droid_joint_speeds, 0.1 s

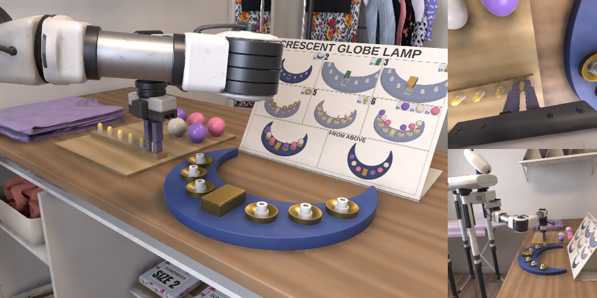R joints 48 85 -94 126 -96 90 77, 614 102 33, 0 0 -100, 3 -100 0, 12. Torso joints 613. Base. Camera 72 -578 337, 71 61 -34, 66 -75 1

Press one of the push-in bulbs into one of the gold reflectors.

[-0.01, 0.15, 0.27, 0.03, 0.28, 0.13, 0.02, 1.00, 0.001, 0.000, 0.000, 0.00]
